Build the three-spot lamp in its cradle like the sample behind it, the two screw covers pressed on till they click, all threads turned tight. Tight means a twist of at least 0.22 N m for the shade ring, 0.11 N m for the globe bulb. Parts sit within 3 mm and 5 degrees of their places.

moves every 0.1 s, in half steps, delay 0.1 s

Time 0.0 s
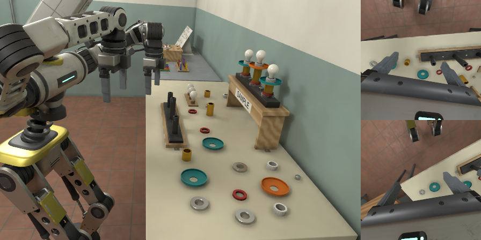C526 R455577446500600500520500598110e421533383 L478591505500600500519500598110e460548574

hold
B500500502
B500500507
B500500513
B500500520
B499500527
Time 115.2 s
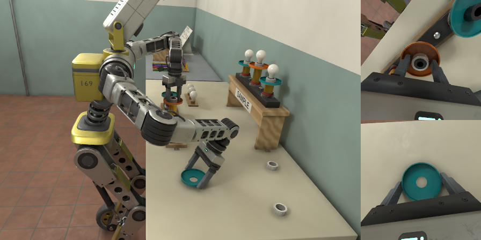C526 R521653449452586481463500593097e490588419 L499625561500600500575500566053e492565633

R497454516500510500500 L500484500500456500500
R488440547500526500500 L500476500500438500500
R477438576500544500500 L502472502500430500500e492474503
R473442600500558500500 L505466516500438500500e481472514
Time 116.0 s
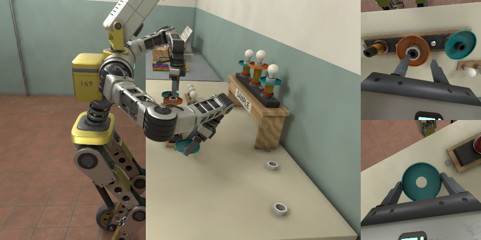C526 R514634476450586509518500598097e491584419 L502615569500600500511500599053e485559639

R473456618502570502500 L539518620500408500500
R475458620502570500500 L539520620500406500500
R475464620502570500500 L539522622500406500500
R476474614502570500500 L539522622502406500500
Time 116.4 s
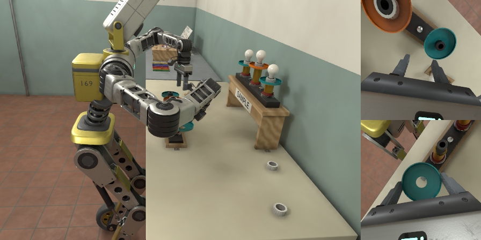C526 R508625501460586532564500577097e494582420 L510618595500600499446500584056e468565653

R479486604502564500500 L539522622502406500500
R485502577502546500500 L539520620502406498500e463512515
R492514547502528500500e518496520 L541522620502408498500e473506510
R498514522502514500500 L540522616500412498500
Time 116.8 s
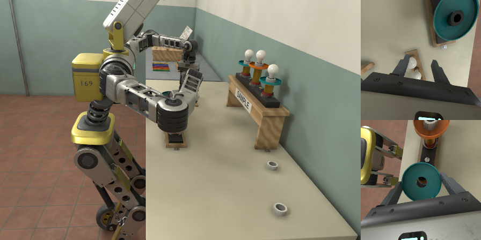C526 R503622522478586546591501542097e500581426 L518623621500600500404500528056e457569659

L536526608500418500500
L527530581502438500503
L518530548502462500500
L508518519502484498500
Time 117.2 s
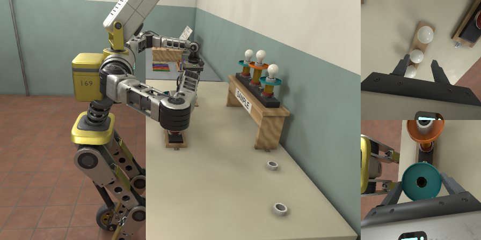C526 R503624525481585548593500537097e501581427 L525629644500600499405499470059e455571660

L504506504
L502500500500500500500
hold
hold
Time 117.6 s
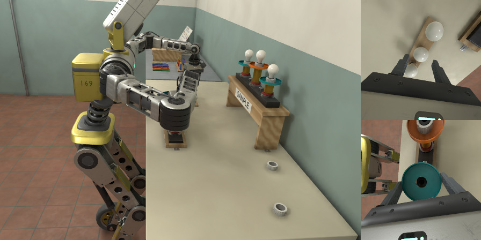C526 R503624525481585548593500537097e501581427 L526631646500600500407500463059e455572659

L500498498
hold
hold
L500500500
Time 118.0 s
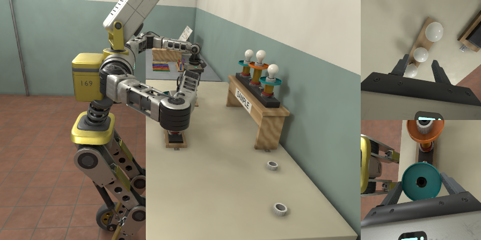C526 R503624525481585548593500537097e501581427 L526631646500600500407500463059e456572659

hold
R500502500
R500506500
R498508500
R500508500
R500510500
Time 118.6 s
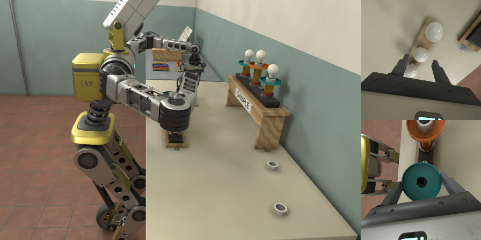C526 R503625525481585548593500537097e501582427 L526631646500600500407500463059e456572659

R500512500500500498500
R500508500
hold
hold
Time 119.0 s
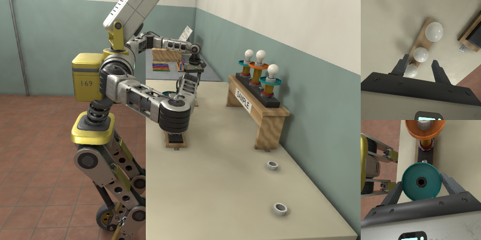C526 R503627525481585548593500537097e501582427 L526631646500600500407500463059e456572659

R500518500 L500524500
R500532500 L500546500
R500526500 L500552500
R500512500500500500513 L500544500500500498500
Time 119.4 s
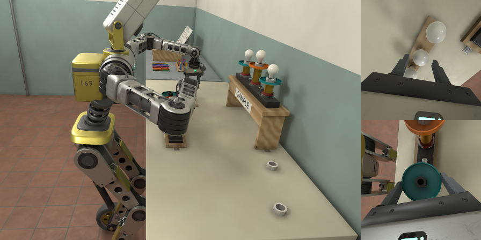C526 R503631525481585548593500537097e501584427 L526637646500600500407500463059e456573659

L500528500
R500502500 L500514500
hold
hold
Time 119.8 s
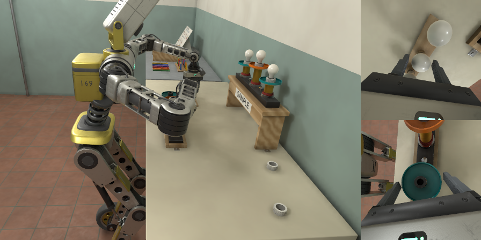C526 R503632525481585548593500537110e501585427 L526642646500600500407500463059e456575659

L500498500500500500478
hold
hold
L500500500
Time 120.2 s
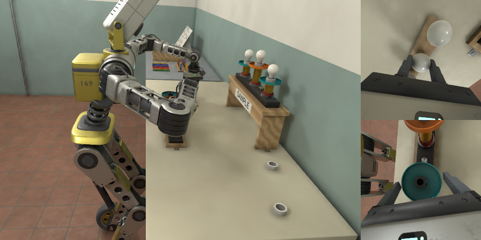C526 R503632525481585548593500537110e501585427 L526642646500600500407500463043e456575659

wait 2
R500474500 L500472500
R502450496500502500496 L498440498500498500500
R518448480500512500500 L494410481500486500500e494470499
R536462457502522500486 L487400461500470500500
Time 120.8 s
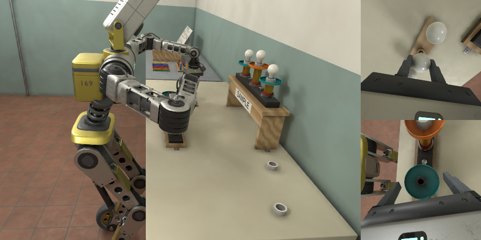C526 R503625524482586549594500535105e501583427 L526634646501600500408501461043e455574660

R558484431504534500500 L478414428500446500500
R572504410504544502491 L469438401500424502500
R579516405504548502500 L464460388500412502500
R579518407506546501490 L464470384498410502500
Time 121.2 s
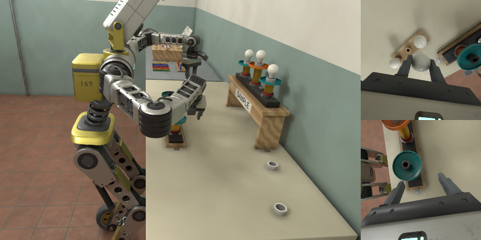C526 R516623508495584554600500509087e488581416 L521617629501600501433501425043e455568659

R577520407504546498500 L464476384498410500500
R577520407504546498491 L464478384500408500500e538470481
R577520407504546498500 L462478384498408500500e545460472
R577520405504546498500 L464476384498410500500e550448462
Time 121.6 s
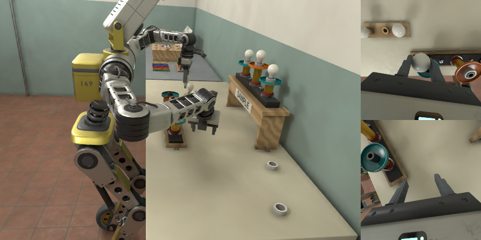C526 R533627488515582556597500474068e474581409 L513612604501600501494501400043e461563656

R577520403502546496491 L464476384498408502500e553434451
R579520403502548496500 L462476382498406502500e554428439
R581520401504548496494 L463478380498406500500e555430429
R582520395504550496500 L462482382498406500500e552434418
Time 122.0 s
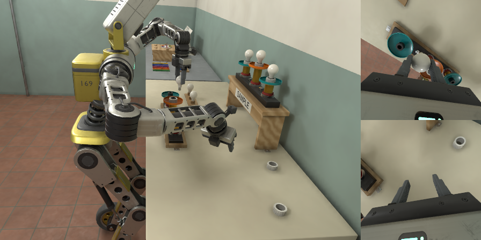C526 R550631467535580549582500443053e468580407 L505607579501600501558500419043e472550646

R582520391502550496500 L467492397498418500500
R582520393502550496500 L478510428498444500500
R584520393503550494500 L489520461498468502500
R584520393503550494500 L497514484498486502500
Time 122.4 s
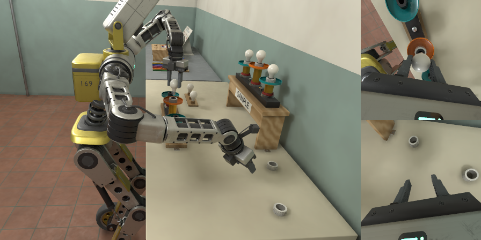C526 R570636441554577533552500414053e471582408 L499607560500600501591500459043e483538629

R582522393501550494500e541508516
R578524397501550494500
R568526412501542494500
R548530438500530498500
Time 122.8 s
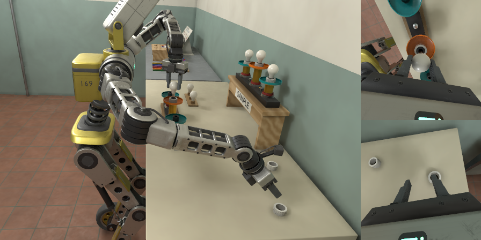C526 R585641421565575515522500403053e478583410 L499608559500600500592500460043e483538628

R529526464498518498500
R513514487
hold
R500500502
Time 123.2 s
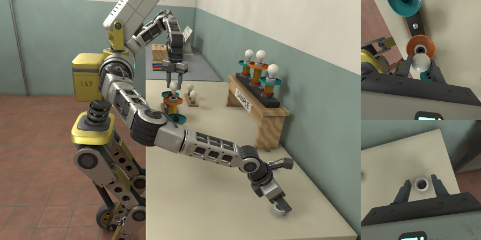C526 R590645414567574507511499401053e484586414 L499608559500600500592500460043e483538628

R500500502
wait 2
L499502506
L499504510
L499506510
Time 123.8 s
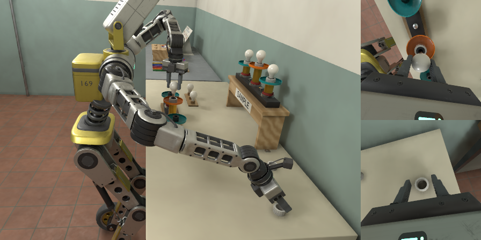C526 R590645414567574507512499401053e484586414 L499608560500600500592500460043e483539629

L500506504
L500510500
L500512500
L500510500
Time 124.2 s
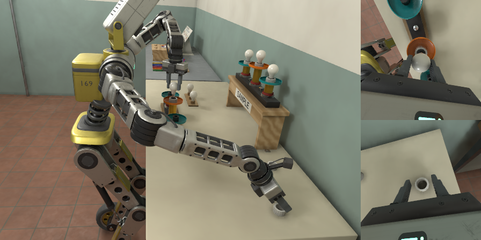C526 R590645414567574507512499401053e484586414 L499609561500600500592500460043e483539630

hold
hold
hold
R500514502 L500504500
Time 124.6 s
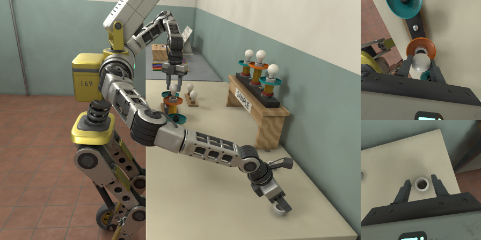C526 R590645414567574507512499401053e484586414 L499611561500600500592500460043e483540630

R500528504502500500500 L500510500500508500500
R500532502 L500508500500548500500
R500526500 L500502502500592500500
R498516500 L500502502500612500500e509524509
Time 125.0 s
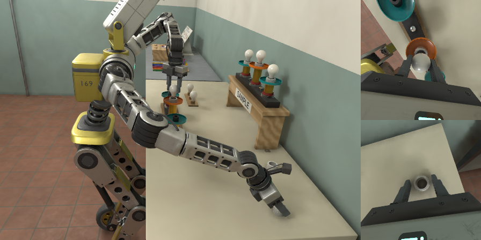C526 R590650414567574508512500401053e484588415 L499612561500600500579500439043e484541630

R500508500500500500472 L500502502500616500500
R500502500 L500502502500618500500
L502502502500610500500
L502500502500570500500
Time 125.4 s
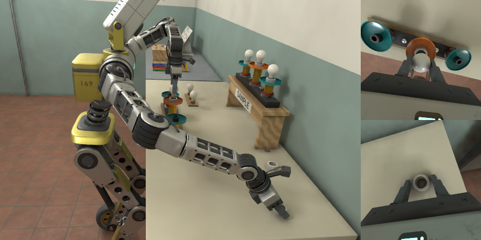C526 R590652415567574508512500401053e485589415 L499612561500600500497500400043e487549632

hold
hold
hold
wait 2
L502500500500548500500e502504500
